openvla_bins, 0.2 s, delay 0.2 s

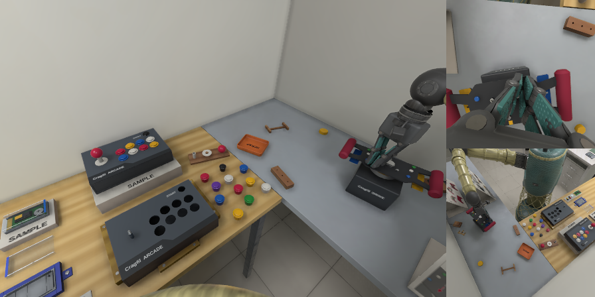R 476 35 610, -11 78 62, -38 -61 70, 7. Base. Camera 575, 0 -76 -65

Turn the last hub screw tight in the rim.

129 124 132 128 187 178 9 128 128 128
